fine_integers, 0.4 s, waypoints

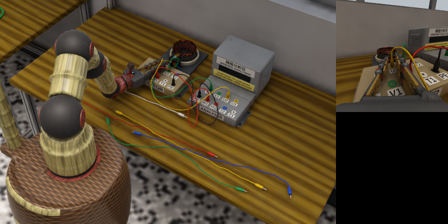R 808 189 73, 95 -31 -3, -31 -95 0, 23. Base. Camera -552 -735 1511, 57 37 -73, 55 -84 1
80799,18867,7300,20763,-3304,20238,2307,0,0,0

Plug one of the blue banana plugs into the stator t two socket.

70933,20433,15885,22190,-6775,15832,2310,-8,1,2
